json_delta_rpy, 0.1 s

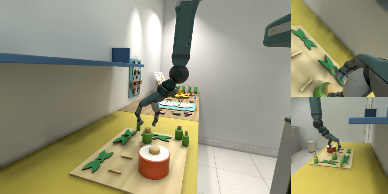R 551 -106 96, 0 0 -100, 97 -24 0, 38, tips 15 20 124, 21 73 125, 4 74 125. Camera 563 521 324, 0 -98 -19, -100 -1 4

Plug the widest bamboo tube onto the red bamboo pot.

{"arm": {"position": {"x": -0.3, "y": 0.5, "z": -3.6}}}
